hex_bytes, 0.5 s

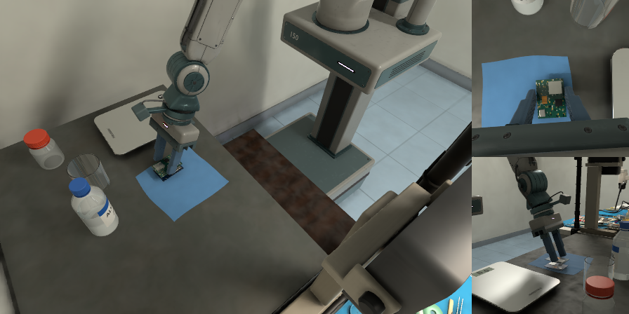R -154 552 438, -30 91 -27, -68 -2 73, 43. Camera 588, 2 77 64, 100 -2 0

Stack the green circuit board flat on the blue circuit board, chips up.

7E57FC845800800801A78
